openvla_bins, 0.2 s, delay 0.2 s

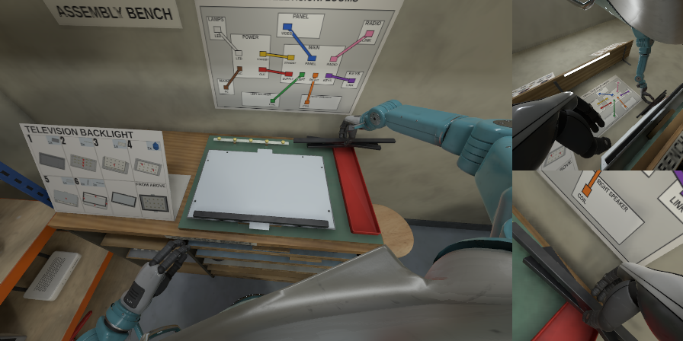R 360 -128 787, -1 61 79, -3 -79 61, 29, tips 15 24 125, 21 69 126, 4 68 126. L -182 206 482, 43 -28 86, -25 88 41, 20, tips 15 -29 124, 21 -64 125, 4 -64 125. Base. Head -20 52. Camera 619, 0 -62 -79

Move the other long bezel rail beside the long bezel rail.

124 122 114 128 128 128 81 128 128 128 128 128 128 128 128 128 128 128 128 128 128 128 54 128 128 128 128 128 128 128 128 128 128 128 128 128 128
